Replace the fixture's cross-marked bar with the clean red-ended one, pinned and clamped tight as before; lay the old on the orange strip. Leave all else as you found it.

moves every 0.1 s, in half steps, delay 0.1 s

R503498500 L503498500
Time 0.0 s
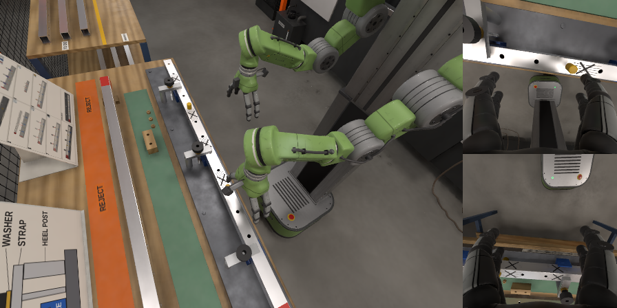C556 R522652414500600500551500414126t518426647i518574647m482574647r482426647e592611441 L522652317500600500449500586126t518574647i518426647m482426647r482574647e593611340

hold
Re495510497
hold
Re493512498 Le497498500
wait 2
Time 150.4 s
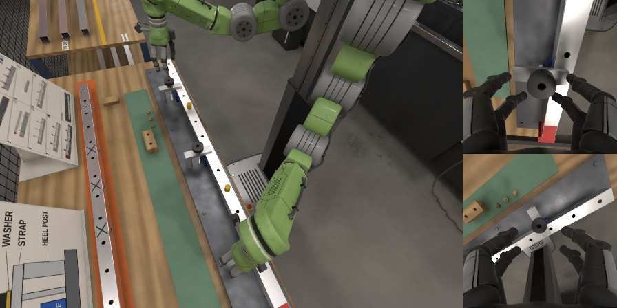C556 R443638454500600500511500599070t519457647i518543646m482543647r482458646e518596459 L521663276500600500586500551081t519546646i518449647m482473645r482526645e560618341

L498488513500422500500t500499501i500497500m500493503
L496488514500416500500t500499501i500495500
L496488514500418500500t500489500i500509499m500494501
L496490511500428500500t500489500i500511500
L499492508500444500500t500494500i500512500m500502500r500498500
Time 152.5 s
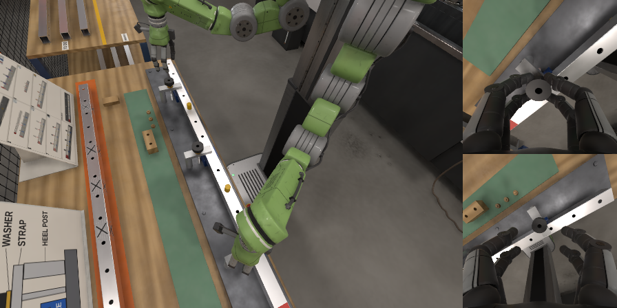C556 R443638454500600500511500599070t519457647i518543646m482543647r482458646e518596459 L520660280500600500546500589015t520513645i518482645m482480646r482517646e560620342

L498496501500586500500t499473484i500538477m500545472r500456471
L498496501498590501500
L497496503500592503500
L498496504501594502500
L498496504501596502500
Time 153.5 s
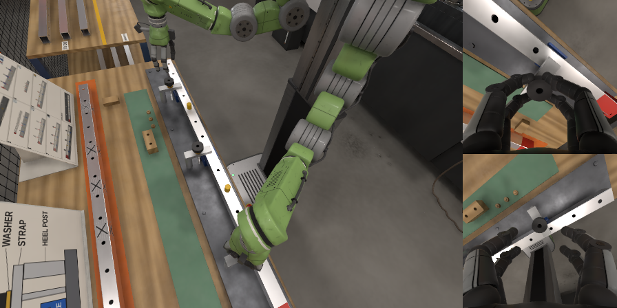C556 R443638453500600500511500599070t519457647i518543646m482543647r482458646e518596459 L520660279500600500580500440010t521511644i518484645m482482646r482517646e560615343

L497496505500604500500
L497496505500604500500t497477486i500535478r500457472
L497496505502602499500
L497496505502602499500
L495496507500604500500
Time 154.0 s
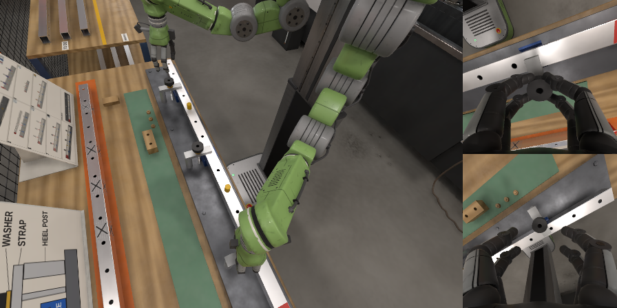C556 R443638453500600500511500599070t519457647i518543646m482543647r482458646e518596459 L520660279500600500498500400011t521511644i518484645m482482646r482517646e561612344

L497496508500602500500
L497496508500600500500
L497496508500600500500
L497496508500598500500
L497496508500594500500
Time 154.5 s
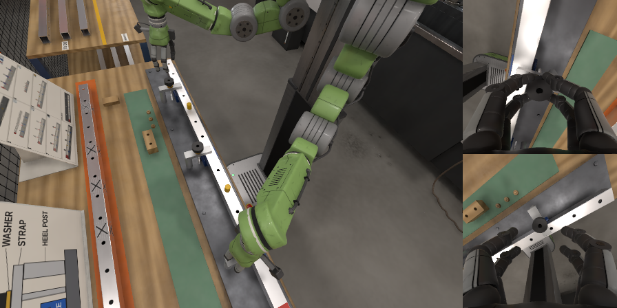C556 R443638453500600500511500599070t519457647i518543646m482543647r482458646e518596459 L520661279500600500418500443011t521511644i518484645m482482646r482517646e561608344

L499496508500592500500
L499496508500592500500
L499496508500588500500
L499496508498584501500
L499496508498582501500
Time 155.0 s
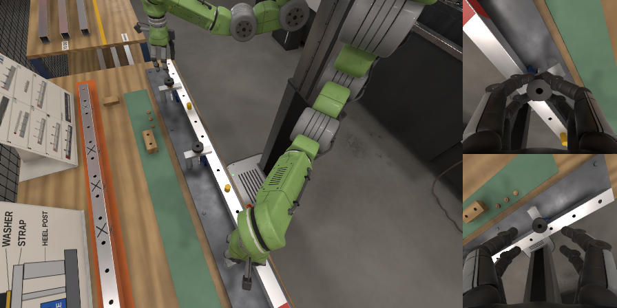C556 R443638453500600500511500599070t519457647i518543646m482543647r482458646e518596459 L520661279500600501403500525010t521510644i518484645m482482646r482517646e561604344

L499496508500578500500
L499496508500570500500
L501496507498544501500t498485491i500526486m500532483r500467482
L501494507t498502499i500506497m500510495r500490495
Lt498515502i500491501m500494500r500508500
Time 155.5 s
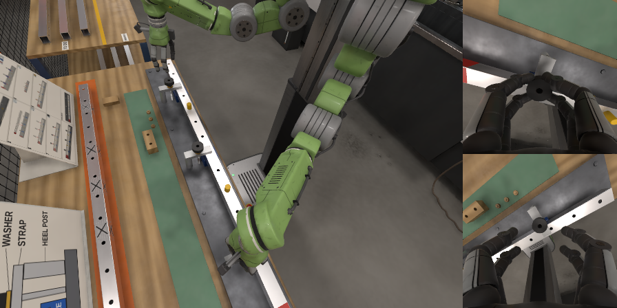C556 R443638453500600500511500599070t519457647i518543646m482543647r482458646e518596459 L520661279500600500437500578011t521510644i518484645m482482646r482517646e561602344

L501494507500494500500t498517503i500489502m500492501r500510501
L501494507500458500500t498516503i500489502m500492501r500511501
L503498503500420500500t499506501i500492501m500494500r500506500
L501500502500400500500t499500500i500498500m500498500r500502500
L502500499500396500500i500501500r500499500
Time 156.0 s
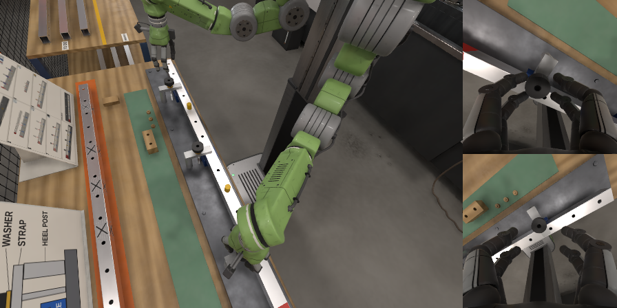C556 R443638454500600500511500599070t519457647i518543646m482543647r482458646e518596459 L519660280500600500417500556042t519529647i518471647m482472647r482528647e561603345

L502500499500394500500m500501500
L501498502500390500500t500499500i500502500
L503498503500390500500m500501500
L503498503500394500500
L501498502500396500500
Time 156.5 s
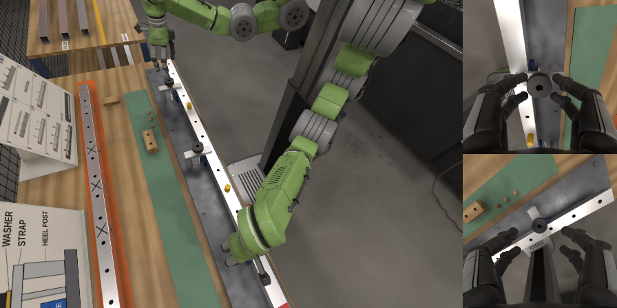C556 R443638454500600500511500599070t519457647i518543646m482543647r482458646e518596459 L519660280500600500409500459039t518527647i518473647m482472647r482527647e561608344

L501500502500406500500t500497500i500503500m500503500r500497500
L501502502500442500500t500492500i500508500m500508500r500491500
Lt500488500i500512500m500512500r500488500
L501500502t500498499i500504499m500503499r500496499
Lt500488495i500517493m500515493r500485493
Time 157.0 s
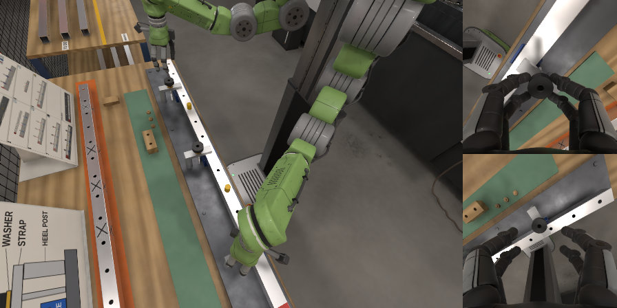C556 R443638454500600500511500599070t519457647i518543646m482543647r482458646e518596459 L519660280499600500453500412028t518522647i518478647m482479647r482520647e561611344

Lt500477488i500533482m500529484r500470483
Lt500476489i500533483m500529485
L500496503500500500500t500477489i500532483r500470484
Lt499478490i500530485m500524488r500472486
L503496503500504500500i500531484m500525487r500471485
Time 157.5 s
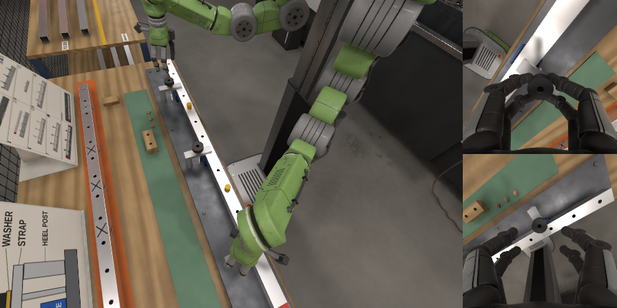C556 R443638454500600500511500599070t519457647i518543646m482543647r482458646e518596459 L519661280500600500452500412022t519520645i518482645m482486643r482516644e561611344

L503496503500528500500t499475488i500535480m500529484r500467482
L501496504500552500500t499472485i500539476m500533480r500464478e500486500
L500496503500572500500t499474487i500536479m500530483r500467481
L501496502498584501500i500537478m500531482r500466480
L501496502498592501500t499473486i500539476m500533480r500465478
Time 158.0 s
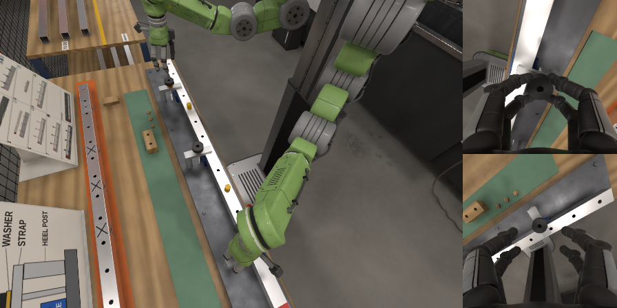C556 R443638454500600500511500599070t519457647i518543646m482543647r482458646e518596459 L520661280500600501420501440021t520519645i518481645m482486643r482516644e561608344

L500496503498596501500
L500494500498598501500i500540476m500531481r500467480
L497494500498600501500
L497494500498598501500
L497494500498592501500i501541475m501530482r501469481
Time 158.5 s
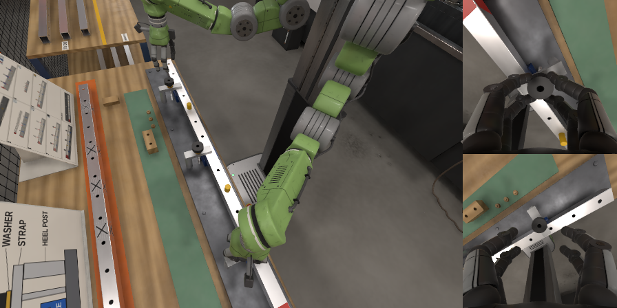C556 R444638454500600500511500599070t519457647i518543646m482543647r482458646e518596459 L520661280500600500403500523021t522517644i518480645m482488643r482512643e561605345

L494494500498582501500
L494494500498570501500i500540476m500530480r500468479
L493494501498546501500
hold
L492494499
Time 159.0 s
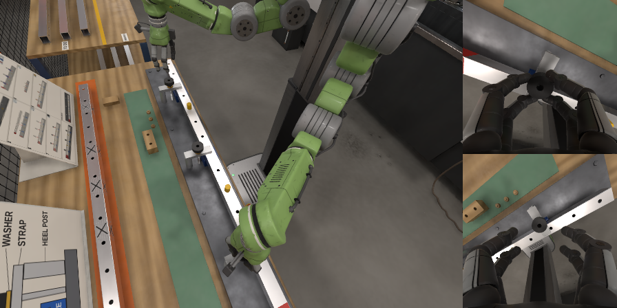C556 R444638454500600500511500599070t519457647i518543646m482543647r482458646e518596459 L521661280501600500429501570021t524516644i518479645m482491643r482511643e561603345

hold
Li500543475m500528481r500470481
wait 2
L492492499t498487495i500524491m500515492r500484492
Lt500499500i500501500m500501500r500499500
Lt500501500i500499500m500499500r500501500
L492488497t499502500m500498500r500502500
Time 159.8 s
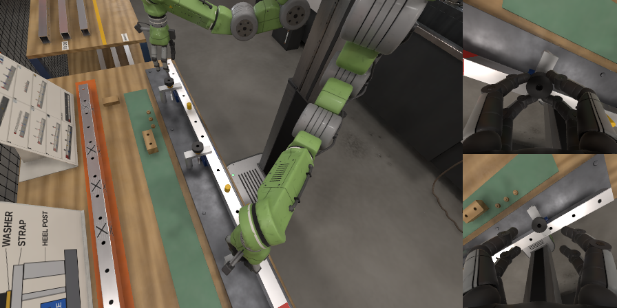C556 R444638454500600500511500599070t519457647i518543646m482543647r482458646e518596459 L521661280501600500430501571024t524517644i518477646m482490643r482511643e562603345

L493468495t499503500i500501500r500502500
L493444495t500500499i500504500m500502499r500499500
L496424495t500505500i500498499m500497498r500506500
L499416498t498512502i500490500m500485501r500517502
L503426503t497519503i500483501m500476503r500524503
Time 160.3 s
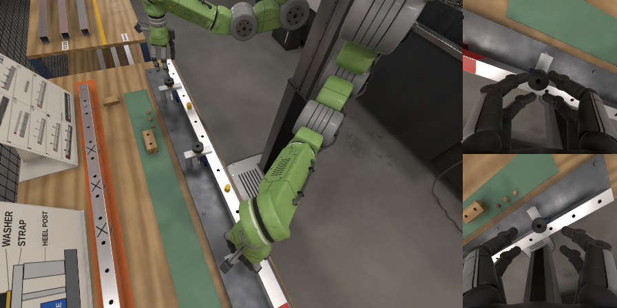C556 R443638454500600500511500599070t519457647i518543646m482543647r482458646e518596459 L519651280500600499431501573028t523520644i518476646m482487643r482513644e561599344

L504440505t497519502i500482501m500476503r500524503
L504464502t497512500i500489500m500484501r500516501
L503486500i500496500m500491500
Lr500504500
hold
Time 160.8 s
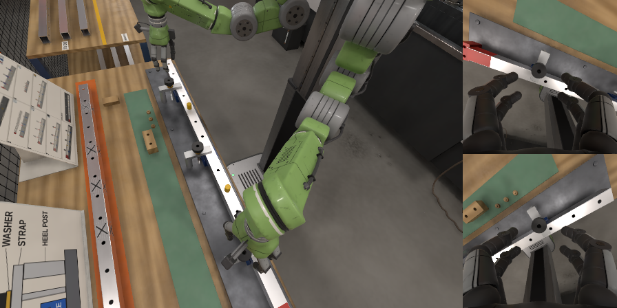C556 R443638454500600500511500599070t519457647i518543646m482543647r482458646e518596459 L520638280500600499431500572070t519542646i518456647m482459646r482541647e560592343

hold
hold
hold
hold
hold
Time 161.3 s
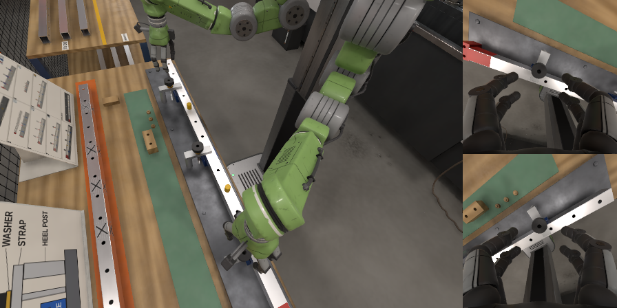C556 R443638454500600500511500599070t519457647i518543646m482543647r482458646e518596459 L520638280500600500431500572070t519542646i518457647m482458646r482543647e560592343

hold
hold
hold
hold
hold
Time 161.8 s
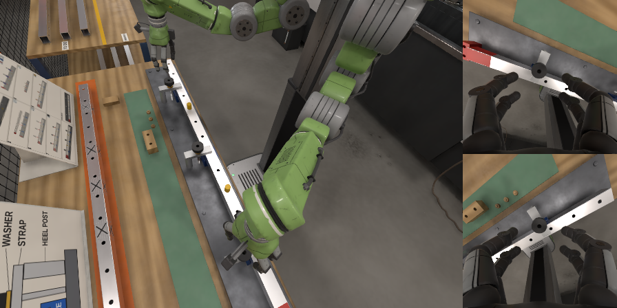C556 R443638454500600500511500599070t519457647i518543646m482543647r482458646e518596459 L520638280500600500431500572070t519542646i518457647m482458646r482543647e560592343

done
